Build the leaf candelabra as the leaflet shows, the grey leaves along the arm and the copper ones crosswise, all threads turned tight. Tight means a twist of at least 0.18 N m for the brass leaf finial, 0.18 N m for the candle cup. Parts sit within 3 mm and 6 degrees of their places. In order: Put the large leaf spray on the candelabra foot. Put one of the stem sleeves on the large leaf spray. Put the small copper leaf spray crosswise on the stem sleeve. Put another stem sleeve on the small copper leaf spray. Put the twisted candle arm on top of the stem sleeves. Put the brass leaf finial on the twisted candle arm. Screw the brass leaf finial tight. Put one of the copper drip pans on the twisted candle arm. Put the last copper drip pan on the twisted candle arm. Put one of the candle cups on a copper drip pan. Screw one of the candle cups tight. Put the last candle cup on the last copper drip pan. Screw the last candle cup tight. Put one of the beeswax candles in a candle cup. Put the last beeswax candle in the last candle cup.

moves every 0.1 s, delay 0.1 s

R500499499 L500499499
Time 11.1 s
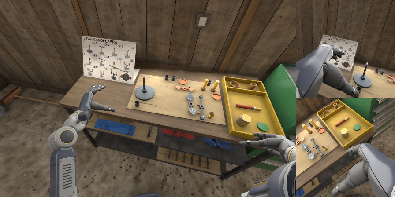C550 R596622304448572546584534541096t515488623i521606624m504606625r487607622l472604602e555635247 L456616350561552559543542420096t515512623i521394624m504394625r487393622l472396602e450634229 E494549

Lm500502500
Li498500500m500519499r500511501l500502501
R499500499 Li496500500m500544485r500542494l502524507
L499500499i495500500m502555462r502563467l506554496
Lm502540457r503550448l507561468
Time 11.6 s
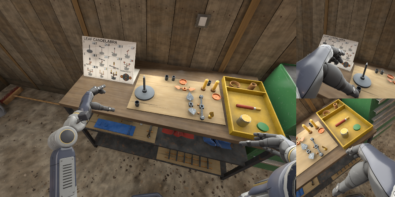C550 R596622304448572546584534541096t515488623i521606624m504606625r487607622l472604602e555635247 L456616350561552559543541420085t515512623i518395624m504428617r487424620l473411608e449634230 E494549

Li498500500m502517469l505538455
Ll501511465
Lm500501494l500500486
Lm500500496r500500498l501500496
Lr500499496l501499497 B502498497
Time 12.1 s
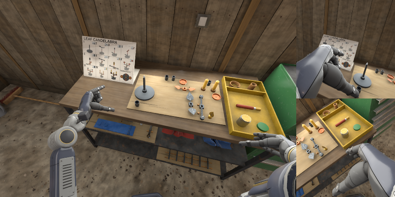C550 R596622304448572546584534541096t515488623i521606624m504606625r487607622l472604602e555635247 L456616350561552559543541420072t515512623i515395624m506457577r490460570l478462563e449634230 E494549

Ll500499497 B508492491
Lr500500498 B516484482
Lr500500499 B524476472
B530469464
B535463458
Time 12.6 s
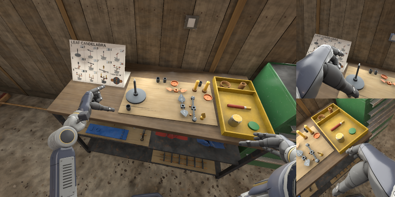C550 R597622305449572546585534541096t515488623i521606624m504606625r487607622l472604602e554635247 L457616351562552559543542420072t515512623i515394624m506456575r490460567l479461560e449634228 E494549

B540459452
B543456448
B544453447
B544453446
B543454447
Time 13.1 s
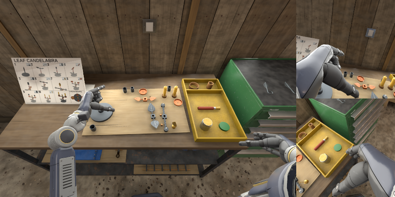C550 R596622304448572546584534541096t515488623i521606624m504606625r487607622l472604602e552635245 L456616350562552559543541420072t515512623i515394624m506456575r490460566l479461560e448634225 E494549

B541457450
R500499497 B537461455
B532466461
B527472468
B520480476
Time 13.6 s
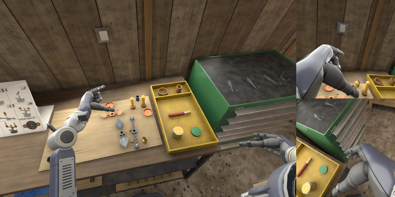C550 R596622303448572546584535541096t515488623i521606624m504606625r487607622l472604602e552635245 L456616349561552559542541420072t515512623i515394624m506456575r490460566l479461560e447634226 E494549

B513488485
B505495494
hold
hold
hold
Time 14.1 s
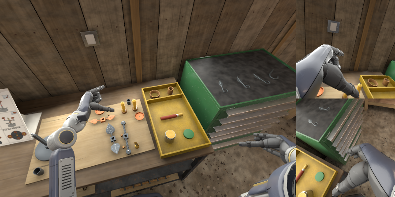C550 R596622304448572546584534541096t515488623i521606624m504606625r487607622l472604602e554635247 L456616350561552559543542420072t515512623i515394624m506456575r490460566l479461560e450634229 E494549

hold
hold
hold
hold
hold
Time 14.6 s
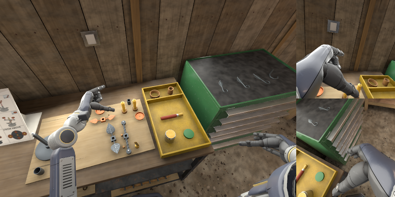C550 R596622304448572546584534541096t515488623i521606624m504606625r487607622l472604602e554635247 L456616350561552559543541420072t515512623i515394624m506456575r490460566l479461560e449634229 E494549

hold
R500500499 L500500499
R500505500e500505500 L500505500e500505501
R500513499e500513500 L500513499e500514501
R499519499e500520500 L500519499e500520500
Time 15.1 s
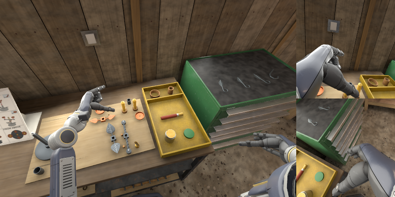C550 R596622304448572546584534541096t515488623i521606624m504606625r487607622l472604602e554634247 L456616350561552559543541420072t515512623i515394624m506456575r490460566l479461560e449633230 E494549

R499521499e499521500 L500521498e500521499
R500520499e500520500 L499519498e500520500
R500514498e503517500 L500514499e500517502
R500506498e503509501 Le500509502
hold
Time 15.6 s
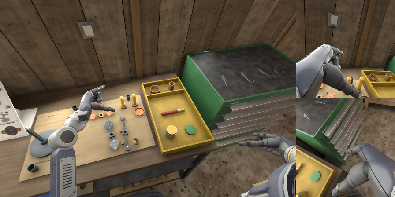C550 R596622304448572546584534541096t515488623i521606624m504606625r487607622l472604602e555634247 L456616350562552559543541420072t515512623i515394624m506456575r490460566l479461560e450634229 E494549

hold
hold
hold
E502500
E518501
E547502
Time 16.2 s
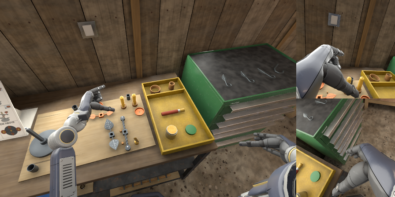C550 R597622304448572546584534541096t515488623i521606624m504606625r487607622l472604602e555635247 L456616350562552559542541420072t515512623i515394624m506456575r490460566l479461560e450634230 E495549

E581504
E609505
E623506
E621505
E602505
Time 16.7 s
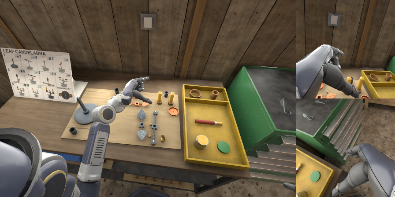C551 R618622257472572563594534502096t515488623i521606624m504606625r487607622l472604602e557634224 L511615358581552528505541409072t515512623i515394624m506456575r490460566l479461560e454634252 E519551

E569503
hold
hold
R499499500
hold
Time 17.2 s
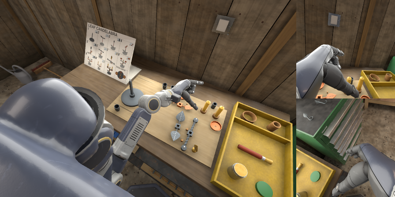C552 R620621213497572569588534468096t515488623i521606624m504606625r487607622l472604602e550634204 L557615346585552497471541414072t515512623i515394624m506456575r490460566l479461560e465633268 E541551

hold
hold
L498500499500499500500t500499500i500501500
L496503497499495502500t500491502i500509502
L494507495497491503500t500488501i500512501
L493511492495487504500t500485501i500515501
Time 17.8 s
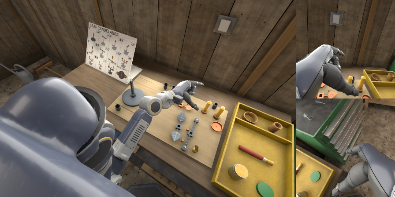C552 R620621213498572569588534467096t515488623i521606624m504606625r487607622l472604602e550634204 L556616346584554500474540412064t515507624i515400625m506456575r490460566l479461560e464633267 E541551

L493512491495484505500t500489500i500512500
L493512491495482505500t500489500i500512500
L493513492495482505500t500488500i500512500
L493513493495482505500t500489500i500512500
L493513493495482505500t500490500i500505500
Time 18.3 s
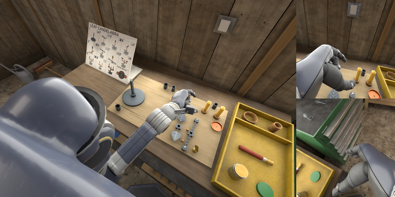C552 R620621213498572569588534467096t515488623i521606624m504606625r487607622l472604602e550634204 L553624342576562519500529404034t515487625i515421625m506456575r490460566l479461560e458632261 E541551

L493513493494482505500t500493500i500505500
L493513493494482505500t500494499i500509499m500500499r500500499l500500499
L493513492494482505500t500499500i500502500l501500500
L494513492494483504500t500493499i500508499
L494514493494483504500t500501500i500497500m500500501l500500501
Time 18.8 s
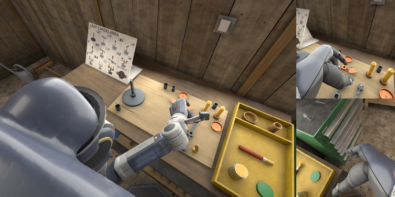C552 R620621213498572569588534467096t515488623i521606624m504606625r487607622l472604602e550634204 L549632338561571535531520407020t515478624i516430625m506456574r490460566l479461559e459633265 E541551

L494514493494483504500t500501500
L493513493493482504500
L494513493493482503500i499498500
L494514493493483503500r500500501
L494514493492483502500
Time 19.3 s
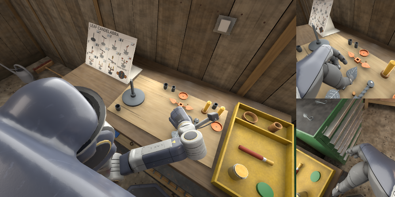C552 R620621213498572569588534467096t515488623i521606624m504606625r487607622l472604602e550634204 L545640335543579544559512420021t515478624i515428625m506456575r490460566l478461560e467634277 E541551

L494513493492483501500
L493513493492483501500
L494511494493486501500
L496508496495490501500e512498502
L496507497495491501500e512499492
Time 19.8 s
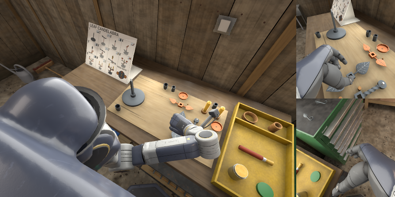C552 R620621213498572569588534467096t515488623i521606624m504606625r487607622l472604602e550634204 L542647331528586544580505440021t515478624i515427625m506456575r490460566l478461560e477633286 E541551

L496507497496491500500e513500485
L496507497496490500500e513500480
L496507497496490500500e514499479
L496509497496491500500e513498481
L497513500496493501500e509498489
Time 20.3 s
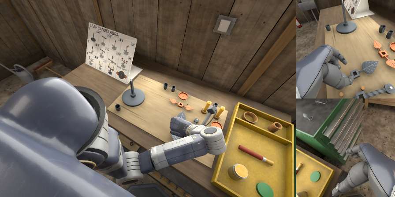C552 R620621213498572569588534467096t515488623i521606624m504606625r487607622l472604602e550634204 L540651330519589541590501456021t515478624i515427625m506456575r490460566l478461560e484632277 E541551

L499515502498495500500
L499510503499497500500
hold
hold
hold
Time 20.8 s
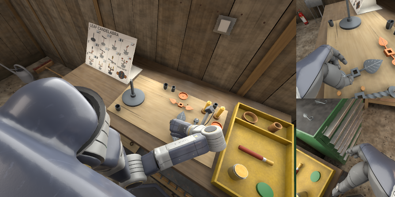C552 R620621213498572569588534467096t515488623i521606624m504606625r487607622l472604602e550634204 L539657330516591539592500462021t515478624i515427625m506456575r490460566l478461560e487632275 E541551

hold
hold
L498499500
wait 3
L501507503
L503515506
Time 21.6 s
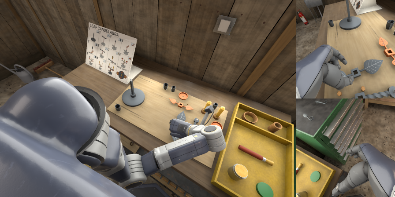C552 R620621213498572569588534467096t515488623i521606624m504606625r487607622l472604602e550634204 L539656330516591539592500462021t515478624i515427625m506456575r490460566l478461560e486632275 E541551

L503518508
L503517508
L502513506
L500509504
L499505502
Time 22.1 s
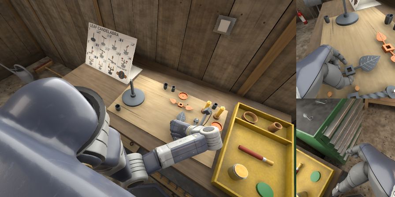C552 R620621213498572569588534467096t515488623i521606624m504606625r487607622l472604602e550634204 L541665334516591539592500462021t515478624i515427625m506456575r490460566l478461560e487632275 E541551

hold
hold
Lt500496500i500503500
Lt500488500i501511500
hold
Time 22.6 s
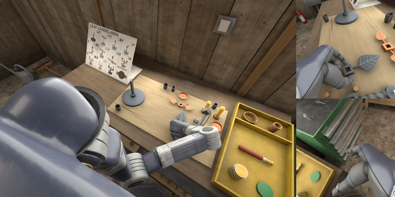C552 R620621213498572569588534467096t515488623i521606624m504606625r487607622l472604602e550634204 L541666335516591539592500462019t515477624i515429625m506456575r490460566l478461560e487632275 E541551

L499500500t499490500i500511500
Lt500497498i500503498m500500499r500500499l500500499
Lt500490496i501510496m500500497r500500497l501500497
Lt501482493i503517493
Lt501488496i502510497m500500497r500500497l501499497
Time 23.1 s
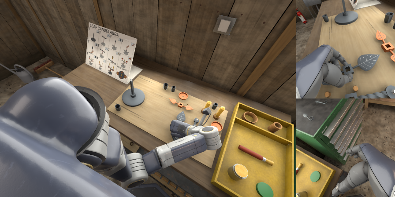C552 R620621213498572569588534467096t515488623i521606624m504606625r487607622l472604602e550634204 L541666335516591539592500462011t516472624i515435625m506456573r490460564l479461558e487632275 E541551

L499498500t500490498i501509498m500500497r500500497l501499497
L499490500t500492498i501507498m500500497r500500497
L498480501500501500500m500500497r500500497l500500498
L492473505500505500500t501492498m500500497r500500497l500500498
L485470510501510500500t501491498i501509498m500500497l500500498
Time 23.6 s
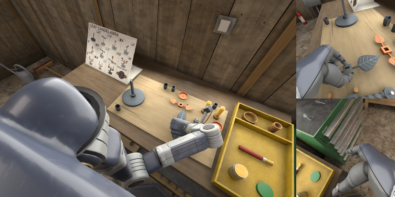C552 R620621213498572569588534467096t515488623i521606624m504606625r487607622l472604602e550634204 L541661335517591539592500460011t515471624i516435625m506456568r491460560l479460554e488632275 E541551

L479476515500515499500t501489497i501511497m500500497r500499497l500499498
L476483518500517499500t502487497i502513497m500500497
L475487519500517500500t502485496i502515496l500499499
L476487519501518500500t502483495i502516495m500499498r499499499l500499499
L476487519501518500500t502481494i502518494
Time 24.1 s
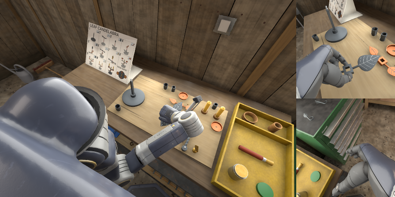C552 R620621213498572569588534467096t515488623i521606624m504606625r487607622l472604602e550634204 L530650344528591532576499435009t515470624i515436625m506456564r491459557l479459552e475634275 E541551

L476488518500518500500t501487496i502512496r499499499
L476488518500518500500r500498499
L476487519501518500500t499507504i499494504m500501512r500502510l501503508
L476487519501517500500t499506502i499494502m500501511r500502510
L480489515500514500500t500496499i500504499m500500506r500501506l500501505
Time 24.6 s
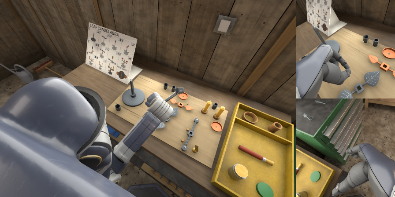C552 R620621213498572569588534467096t515488623i521606624m504606625r487607622l472604602e550634204 L518643354537591520549500413000t516461623i517445624m507457569r490460561l479461555e463634270 E541551

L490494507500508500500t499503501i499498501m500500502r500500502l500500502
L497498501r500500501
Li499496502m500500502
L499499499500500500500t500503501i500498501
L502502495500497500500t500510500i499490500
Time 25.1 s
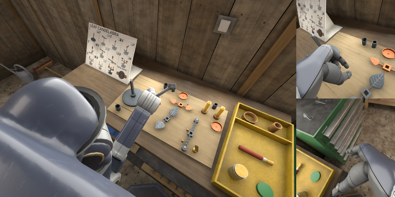C552 R620621213498572569588534467096t515488623i521606624m504606625r487607622l472604602e550634204 L514641357539591516540499408001t515465624i516442626m507457574r490460566l479461559e463633269 E541551

L505507489500493500500t500518500i499482499
L509513481500488500500
L512518476500484500500i500491500
L514520474500483500500
L514519475500483500500
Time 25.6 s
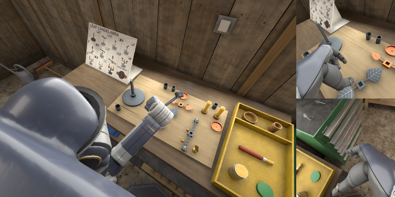C552 R620621213498572569588534467096t515488623i521606624m504606625r487607622l472604602e550634204 L519647349535591524557499418027t515482624i515424625m507456574r490460566l479461559e460633269 E541551

L512518482501487500500
L509518493500493500500
L505513498499497500500
L502505500
hold
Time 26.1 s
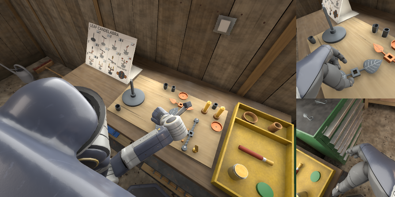C552 R620621213498572569588534467096t515488623i521606624m504606625r487607622l472604602e550634204 L524656343530591530570500429028t514483624i515424626m507456574r490460566l479461559e462633271 E541551

hold
L499501500
L501507502
L503514505
L505517506
L505517505
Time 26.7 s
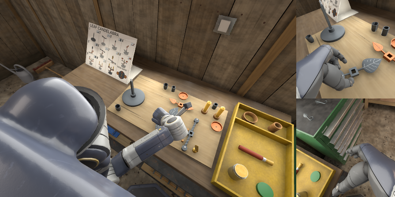C552 R620621213498572569588534467096t515488623i521606624m504606625r487607622l472604602e550634204 L525660344530591530570500429028t514483624i515424626m507456574r490460566l479461559e463634272 E541551

L504514504
L502510503
L500505501
hold
hold
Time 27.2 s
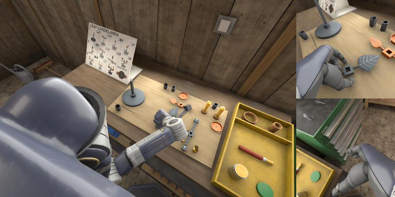C552 R620621213498572569588534467096t515488623i521606624m504606625r487607622l472604602e550634204 L527666347530591530570500429028t514483624i515424626m507456574r490460566l479461559e464634272 E541551

Lt500491500i500509500
Lt500487500i500512500
Li500513500
Lt500489500i500509500
Lt500500499i500502500
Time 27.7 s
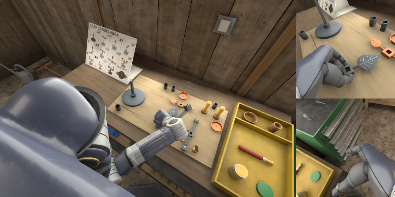C552 R620621213498572569588534467096t515488623i521606624m504606625r487607622l472604602e550634204 L527666347530591530570500429012t515473625i515435626m507456574r490460566l479461559e464634272 E541551

Lt500493498i501509497m500500499r500500499l500499499
Lt501486495i503516494m500500497r500500497l501500498
Lt502480494i504520493l501500497
L500494500t502482494i503516494m500500497r500500497l501500497
L499485500t501488497i501510497m500500497r500500497
L496475503501503500500t501492498i500507498m500500497r500500497l500500498
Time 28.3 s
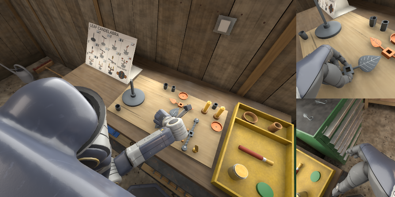C552 R620621213498572569588534467096t515488623i521606624m504606625r487607622l472604602e550634204 L527666347530591529570500429011t515472624i517437625m507456571r490460563l479461556e464634272 E541551

L489467507501508500500m500500497r500500497l500500498
L483468512500513500500t501490498i501510497m500500497l500499498
L479474516500516500500t501488497i501512496m500500497r500499497l500499498
L477478518500517499500t502486496i502514495m500500497l500499498
L476479519500518499500t502483495i503516495m500500497
